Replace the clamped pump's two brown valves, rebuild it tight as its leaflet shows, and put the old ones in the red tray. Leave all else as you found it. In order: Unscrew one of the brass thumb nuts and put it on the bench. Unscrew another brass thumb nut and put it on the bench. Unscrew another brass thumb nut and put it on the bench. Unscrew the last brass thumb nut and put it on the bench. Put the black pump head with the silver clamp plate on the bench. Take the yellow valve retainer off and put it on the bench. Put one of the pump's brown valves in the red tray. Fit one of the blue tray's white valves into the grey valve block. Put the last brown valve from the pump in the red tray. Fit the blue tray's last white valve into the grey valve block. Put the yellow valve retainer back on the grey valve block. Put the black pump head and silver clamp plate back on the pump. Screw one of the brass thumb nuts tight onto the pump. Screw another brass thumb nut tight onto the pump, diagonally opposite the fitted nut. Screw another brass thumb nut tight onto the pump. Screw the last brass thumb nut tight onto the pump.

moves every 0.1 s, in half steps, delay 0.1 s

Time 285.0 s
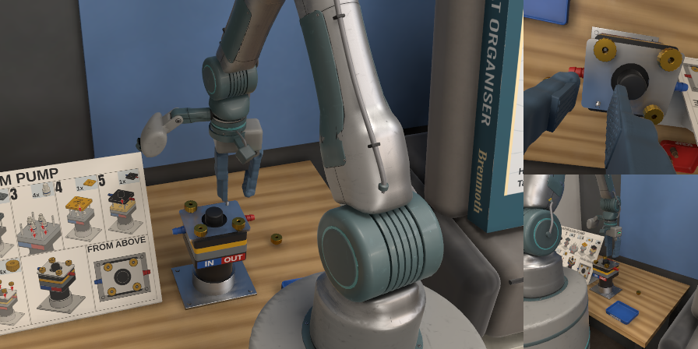C536 R496717533500600500403500474031e520573483

R594520580500414500500
R587540577501406497500
R574568567501400497500
R558592550502398499500
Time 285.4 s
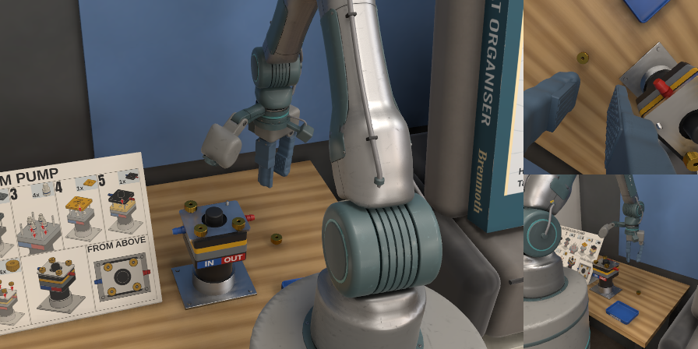C536 R516723550499600499440499420031e529579495

R538612533502404499500
R521620518502412499500
R509614506502424499500
R502598499502440499500
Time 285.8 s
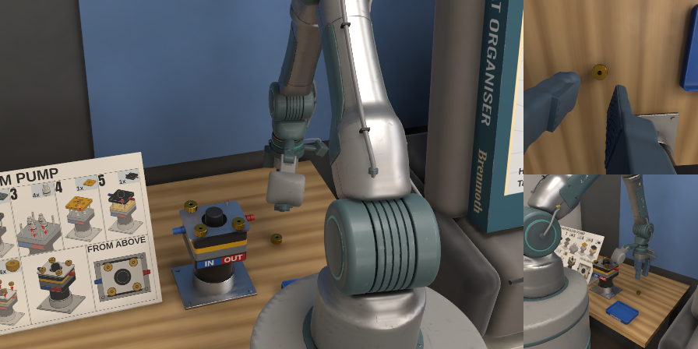C536 R523747557500600498505498400031e532595512

R498570497503458498500
R498544497503474501500
R499518498503486501500
hold
